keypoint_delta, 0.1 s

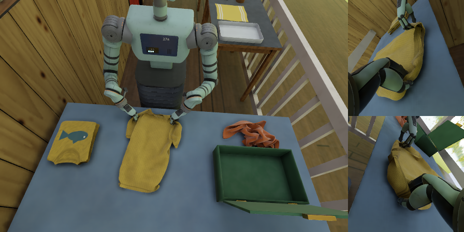R -195 884 534, 0 100 0, 80 0 -60, 8, tips 13 30 103, 17 50 104, 4 52 104. L 54 885 518, 0 100 -1, 84 1 54, 1, tips 13 -35 103, 18 -48 104, 4 -50 104. Base. Camera 1697, 4 85 53, 100 -5 0

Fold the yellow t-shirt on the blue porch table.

R500502500506500495493500505t501516494i500490496m500495498 L500502500497501497505501502t501489496i499507497m500504499 B500500500
